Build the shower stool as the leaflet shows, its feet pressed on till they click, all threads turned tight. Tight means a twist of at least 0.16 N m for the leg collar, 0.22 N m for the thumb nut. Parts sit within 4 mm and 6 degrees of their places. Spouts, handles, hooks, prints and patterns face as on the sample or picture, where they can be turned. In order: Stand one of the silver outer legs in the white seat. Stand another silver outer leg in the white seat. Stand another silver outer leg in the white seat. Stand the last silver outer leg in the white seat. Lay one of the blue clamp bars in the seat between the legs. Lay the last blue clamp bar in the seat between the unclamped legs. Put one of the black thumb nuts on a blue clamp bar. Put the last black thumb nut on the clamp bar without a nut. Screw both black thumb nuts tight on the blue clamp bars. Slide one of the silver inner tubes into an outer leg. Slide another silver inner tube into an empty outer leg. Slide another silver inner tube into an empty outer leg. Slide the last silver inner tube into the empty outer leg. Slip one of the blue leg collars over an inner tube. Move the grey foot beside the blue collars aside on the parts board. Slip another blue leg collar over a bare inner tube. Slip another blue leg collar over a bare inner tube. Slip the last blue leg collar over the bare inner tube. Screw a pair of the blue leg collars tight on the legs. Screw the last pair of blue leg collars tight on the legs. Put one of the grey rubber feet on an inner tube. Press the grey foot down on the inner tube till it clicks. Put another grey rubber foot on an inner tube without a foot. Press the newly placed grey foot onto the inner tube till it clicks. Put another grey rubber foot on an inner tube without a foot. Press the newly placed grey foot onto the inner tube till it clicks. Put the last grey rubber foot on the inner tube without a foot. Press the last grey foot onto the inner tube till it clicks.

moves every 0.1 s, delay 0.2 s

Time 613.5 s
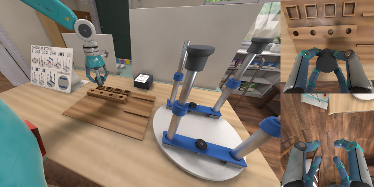C536 R616497211500600500592500538046t500470623i529500623m500529623r471500623e616447139 L451556356500600500592500540027t500520623i521500623m500479623r480500623e400460329 E538536

L544468493500502500500
L544468492499502500500
L543468492499503500500
L543468492500503500500
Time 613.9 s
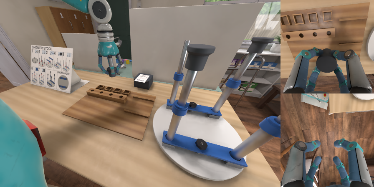C536 R616497211500600500592500538046t500470623i529500623m500529623r471500623e615447139 L470543353500600500593500536027t500520623i521500623m500479623r480500623e409457333 E538536

L543469492500502500500
L544469492500502500500e535490507
L544468492500503499500
L543468492500503499500
